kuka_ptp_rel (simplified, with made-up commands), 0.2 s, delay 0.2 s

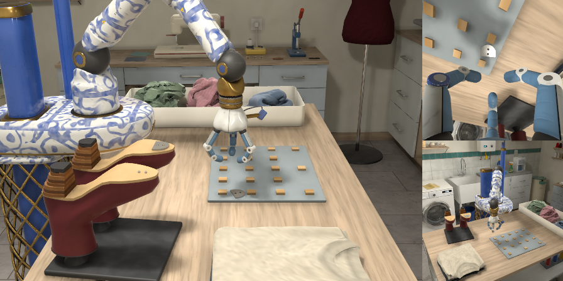R joints 27 40 -7 97 7 44 60, 473 -262 123, -1 1 -100, -13 -99 -1, 44, tips 0 -30 133, 26 15 132, -25 15 132. Torso joints 592. Base. Camera 463 -1462 637, -3 93 -36, 100 3 -2

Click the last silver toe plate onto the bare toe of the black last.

PTP_REL {A1 -0.45, A2 3.47, A3 0.51, A4 -0.97, A5 0.65, A6 -2.51, A7 0.21}
GRIP(43.9)
